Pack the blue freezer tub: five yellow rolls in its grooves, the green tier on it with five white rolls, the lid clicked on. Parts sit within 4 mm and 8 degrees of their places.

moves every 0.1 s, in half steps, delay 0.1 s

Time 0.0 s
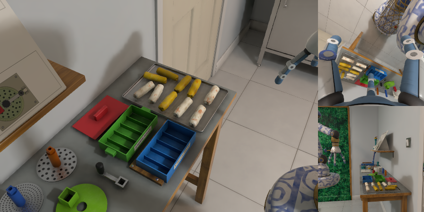C546 R598629391500600499452499412142t500418647i571541647m429541647e632543321

hold
R500498500t500506500i495497500m505497500
R500496500t500512500i490494500m510494500
Rt500511500i490494500m510494500
Rt500509499i491495499m509495499
Rt500506500i491495500m509495500
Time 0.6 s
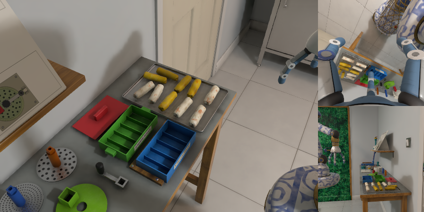C546 R598628391500600499452499412127t500429647i562536647m438536647e632543321

Rt500505500i490495500m510495500
Rt500506500i490494500m510494500
Rt500507500i490494500m510494500
Rt500508500i490494500m510494500 B501500500
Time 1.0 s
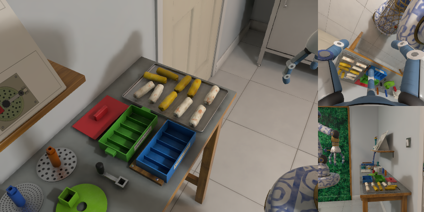C546 R598628391500600499452499412102t500437647i549529647m451529647e632543321

Rt500508500i490494500m510494500 B507500499
Rt500508500i490494500m510494500 B517500497
Rt500508500i490494500m510494500 B528500494
Rt500509500i490494500m510494500 B536500493
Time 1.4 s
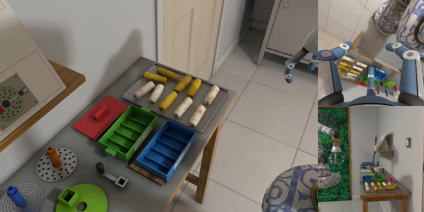C546 R595628394500600499452499412077t500447647i538522647m462522647e626543324

Rt500510500i495497500m505497500 B541500492
Rt500512500i495497500m505497500 B543500492
Rt500512500 B542500492
Rt500505499i491495498m509495498 B538501493
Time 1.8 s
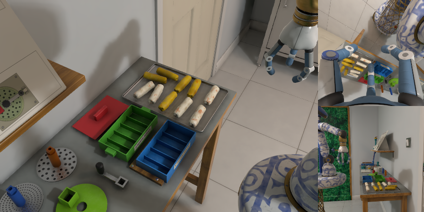C546 R581628403500600499450499414057t500460647i530517647m470517647e611543333

Rt500501500i499500500m501500500 B531501494
Rt500503500 B521500496
Rt500503500 B511500498
Ri502501500m498501500
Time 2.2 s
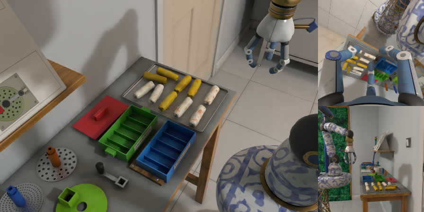C546 R572628409500600499448499414050t500464647i527516646m473516646e603543337

hold
hold
hold
hold
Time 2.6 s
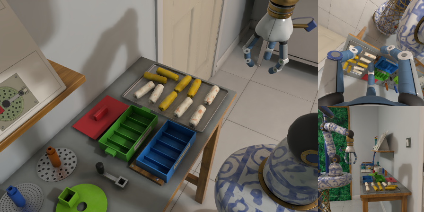C546 R572628409500600499448499414051t500466646i529517647m471517647e602543338

hold
hold
R498496507502500499500
R490490517505502496500
R482482532508504492500e458490512
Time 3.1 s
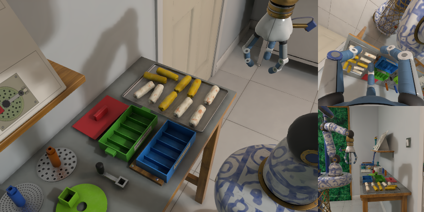C546 R572628410500600500448500414051t500466646i529517647m471517647e602543338

R470476550509504489500e435488520
R458476564511502487500e421490530
R442478574513502486500e410494542
R427486582515502486500
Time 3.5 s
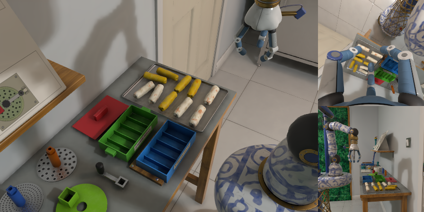C546 R566623419508600506447509416051t500466646i529517647m471517647e590541342

R414502588513500488500
R399522592510496491500e397524578
R391546593507496494500e405538591
R390570589501496498500e414550601
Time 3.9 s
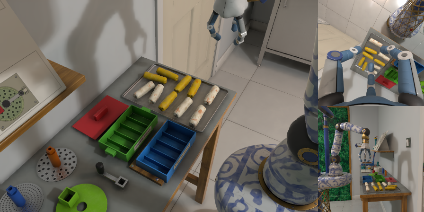C546 R546624440518597514449521417051t500466646i529517647m471517647e562546362

R390588581499496502500e425562602
R395604571496496507500e439570600
R406612559493498512500e454576596
R416614548490502517500e467578590
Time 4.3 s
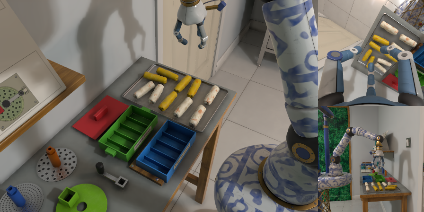C546 R523644457516598511450518415051t500466646i529517647m471517647e548561384

R430606538488504518500e480578578
R443594528490504517500e492570567
R456578521492504517500e498558552
R469558515494504514500e502544539
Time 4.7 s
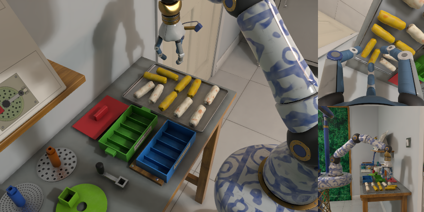C546 R510664463507600503447506416051t500466646i529517647m471517647e545574396

R480538510494504510500
R491520505
hold
hold
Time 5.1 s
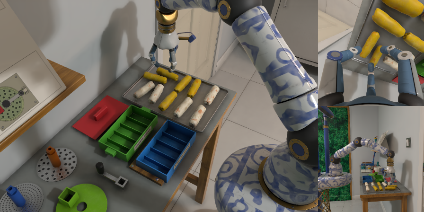C546 R504673466500600498444499417051t500466646i529517647m471517647e545581402

R500498500501500502500
hold
R502504499
R502518501
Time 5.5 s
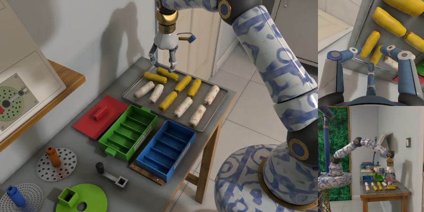C546 R504673466499600499444499417051t500466646i529517647m471517647e545581402

R501530502
R501532502
R500530500
R500524500
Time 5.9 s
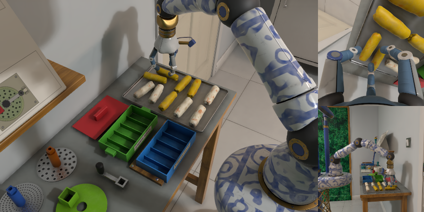C546 R505679466500600499444498417051t500466646i529517647m471517647e544584404

R500522500
R500518500
R500514500
R500512500
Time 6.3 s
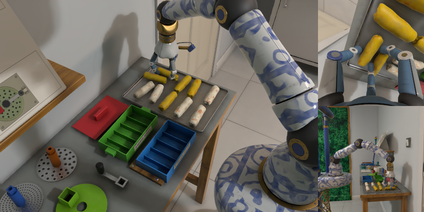C546 R505683466499600499444498417051t500466646i529517647m471517647e544586405

R500508500
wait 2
Rt500501500i499499500m501499500
Rt500507500i494496500m506496500
Rt500511500i490494500m510494500
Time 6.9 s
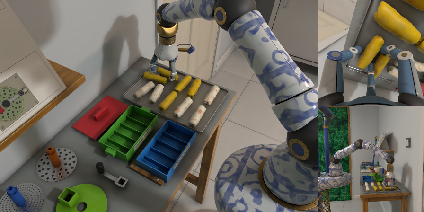C546 R505685466499600499444499417050t500467646i528516647m472516647e544587405

Rt500504500i498499500m502499500
Rt500502499i496498498m504498498
Ri498498498m502498498
Rt500505499i495496499m505496499
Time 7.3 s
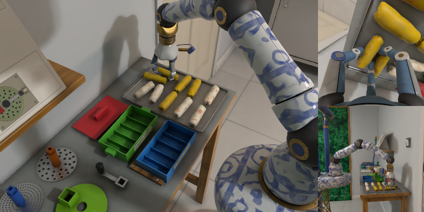C546 R505685466499600499444499417039t500472647i523514646m477514646e544586405

hold
R500496500i497498500m503498500
R500474500i498498499m502498499
R501448496
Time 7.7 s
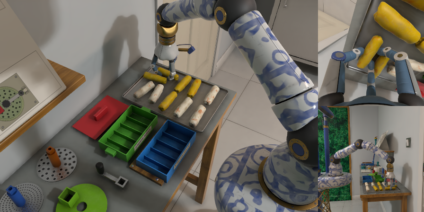C546 R505684466500600499444499417034t500474647i520513646m480513646e544586405

R497436466497500503500
R493440423491500507500
R489454395488500510500
R489466378484500511500
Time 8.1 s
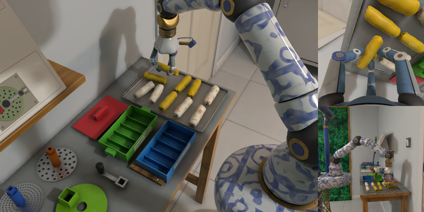C546 R504673458497600496445495417033t500474647i520512646m480512646e547576399

R490478374480498510500
R489482372480498512500
R487486373480498512500
R487490371480498512500i500497500m500497500
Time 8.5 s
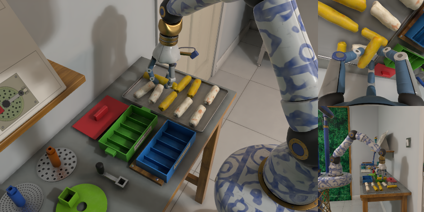C546 R501668432489598485446482418033t500474647i520512646m480512646e553563389

R487494371480498510500
R487496371480498510500
R487500373480498512500
R487504373480498512500
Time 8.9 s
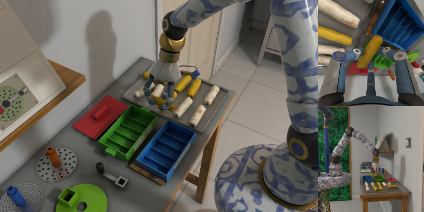C546 R498666401481594471450466421033t500474647i520512646m480512646e558554379

R489508372480498512500i498499499m502499499
R487512373480498512500e501492483
R490518389482498509500e494498493
R491522407486498508500
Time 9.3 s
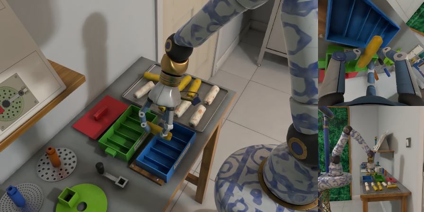C546 R496668377475589461453454425032t500474647i520512646m480512646e559552375

R493526431489500505500
R495526454
R497516474497500503500
hold
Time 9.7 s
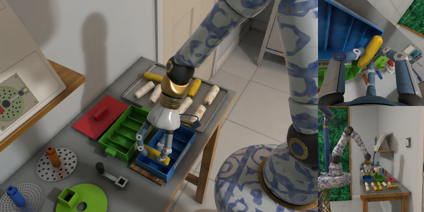C546 R495673362472585455455447428032t500474647i519512646m481512646e557553377

hold
hold
R502510499499500498500
R504522499
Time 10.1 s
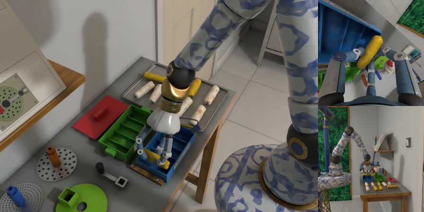C546 R494674361471584454456446428032t500474647i519512646m481512646e556554378

R502524499
R502518499
hold
hold
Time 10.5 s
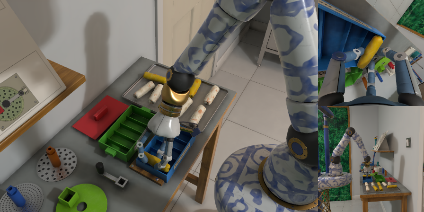C546 R495678360472584454456446429032t500474647i519512646m481512646e555556381

hold
R500500500t500502500i500499500m500499500
Rt500499500i499500500m501500500
Ri501501500m499501500
Rt500498500i502501500m498501500
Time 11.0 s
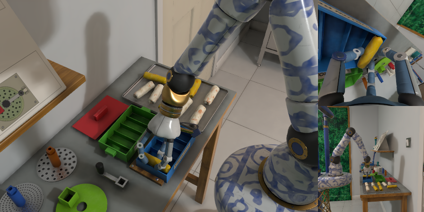C546 R495678360472584454456446429033t500473647i519512646m481512646e555556381

Rt500498500i503501500m497501500
Rt500496500i505502500m495502500
Rt500495499i507503500m493503500
Rt500496500i506503501
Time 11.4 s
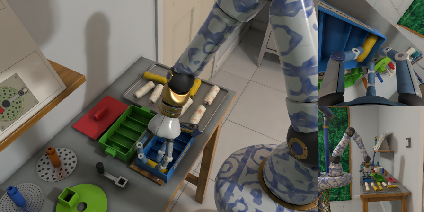C546 R495678360472584454456446429040t500470647i523514646m477514646e555556381

Rm496502501
Rt500499500m498501501
R501484502i501501500
R501458504m499500500
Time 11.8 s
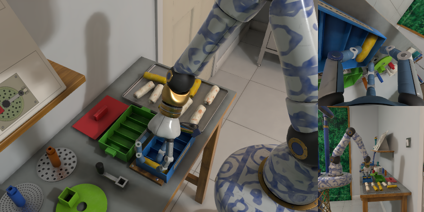C546 R495678360472584454456446429050t500467647i528516647m472516647e555556380

R504444524503512497500i501500500
R508446558510532493500
R510460582513550488500
R513474592515560486500
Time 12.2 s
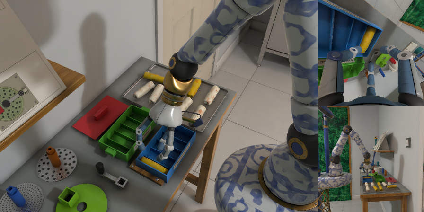C546 R496667369468587463443451434051t500467647i528516647m471516647e562548369

R513486592514564484500
R511494592511566480500
R511498592511566478500
R509504593508564477500
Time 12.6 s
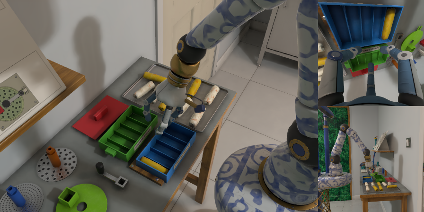C546 R499665389469594486413465465051t500466647i529516647m471516647e562547365

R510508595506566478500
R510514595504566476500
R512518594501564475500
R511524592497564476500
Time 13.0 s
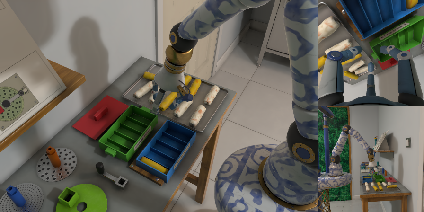C546 R501667410482598500402482509051t500466647i529516647m471516647e553551368

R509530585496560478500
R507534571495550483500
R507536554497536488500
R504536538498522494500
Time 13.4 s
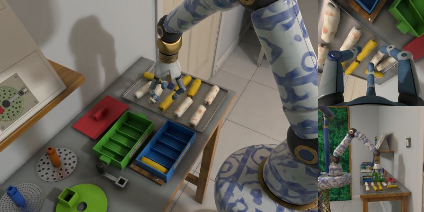C546 R503672425496600501411496545051t500466647i529516647m471516647e543558374

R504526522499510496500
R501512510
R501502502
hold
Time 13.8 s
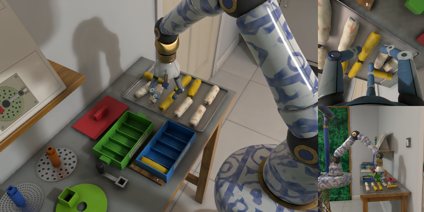C546 R504677431500600499416500554051t500466647i529516647m471516647e539563379

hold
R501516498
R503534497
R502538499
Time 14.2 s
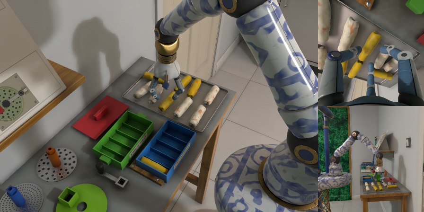C546 R504680430500600500416500554051t500466647i529516647m471516647e538564380

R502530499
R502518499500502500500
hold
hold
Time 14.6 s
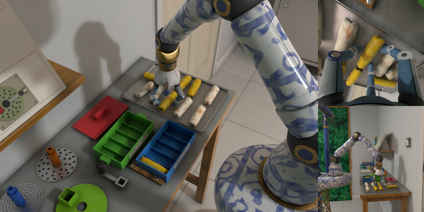C546 R505685430500600500416500555051t500466647i529516647m471516647e537567382

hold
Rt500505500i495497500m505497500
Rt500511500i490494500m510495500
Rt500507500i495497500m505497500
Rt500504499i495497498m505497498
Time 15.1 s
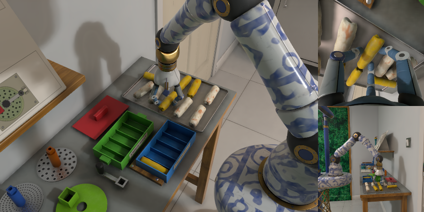C546 R505685430500600500416500555038t500473647i523514647m477514647e537566382

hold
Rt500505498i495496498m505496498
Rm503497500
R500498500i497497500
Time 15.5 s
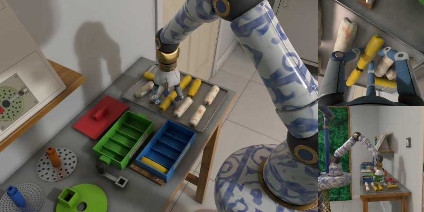C546 R505685430500600500416500555034t500473646i520512646m479512646e537566382

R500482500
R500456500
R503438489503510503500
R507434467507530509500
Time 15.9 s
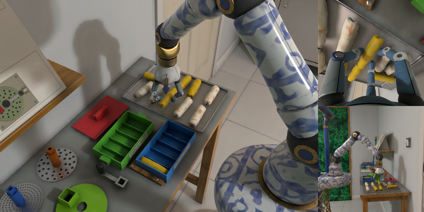C546 R505678430499600501418499557033t500474646i520512646m480512646e540562378

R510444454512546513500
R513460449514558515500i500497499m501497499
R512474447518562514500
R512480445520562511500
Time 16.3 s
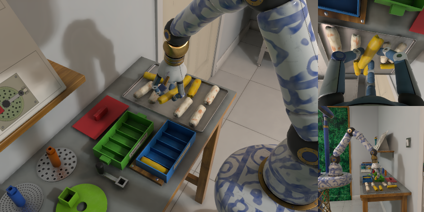C546 R507669420492599514447484583032t500474646i520511646m480512646e547551363

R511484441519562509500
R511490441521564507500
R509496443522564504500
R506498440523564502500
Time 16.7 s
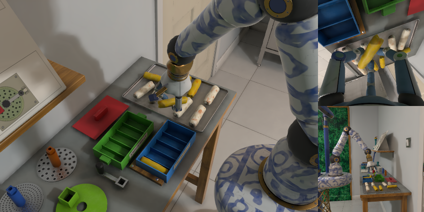C546 R510666408497595532490468594032t500474646i520511646m480512646e546548344

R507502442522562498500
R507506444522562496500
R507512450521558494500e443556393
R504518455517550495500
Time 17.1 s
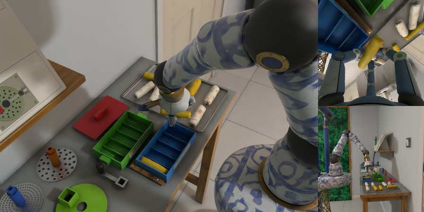C546 R513668397517588544530453583032t500474646i520511646m480512646e536556321

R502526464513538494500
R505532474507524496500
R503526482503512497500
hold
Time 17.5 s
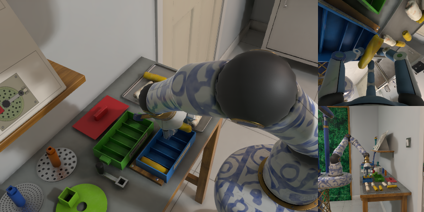C546 R514673391528585545544447573032t500474646i520511646m480511646e530564313

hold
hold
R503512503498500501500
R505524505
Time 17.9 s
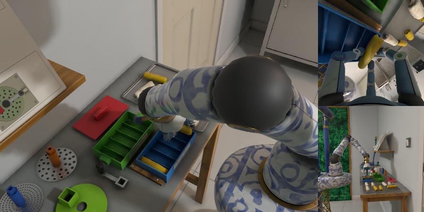C546 R514674391529585545544447572032t500474646i520511646m480511646e528566313

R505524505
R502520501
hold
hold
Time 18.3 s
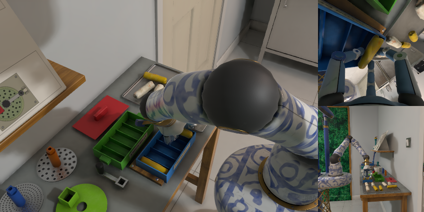C546 R515679391529585545544447572032t500474646i520511646m480511646e525568313

R500500500
hold
Rt500503500i499499500m500498500
Rt500501500i500499500m500499500
Rt500499500i501500500m499500500
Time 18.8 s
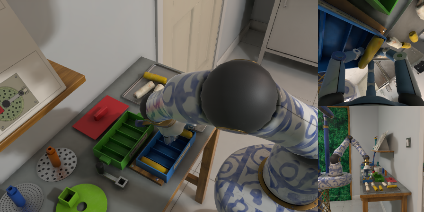C546 R515679391529585544544447572033t500474647i520511646m480511646e525568313

Ri501501500m499501500
Rt500498499i502501500m498501500
Rt500498500i503501500m497502500
Rt500494500i506503500m493504500
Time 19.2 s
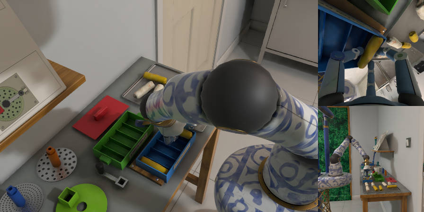C546 R515679391529585544544447572036t500471646i522512646m478512646e525568313

Rt500495500i506504500
Rt500497500i505504500m495503500
hold
R500496500
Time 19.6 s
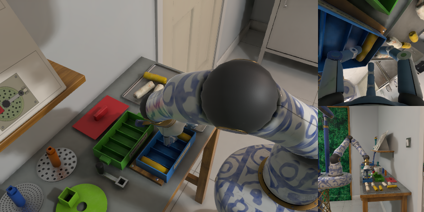C546 R515679391529585544544447572050t500467647i528516646m472516646e525568313

R501472502
R497448511
R488444545493500504500
R478452585485498506500
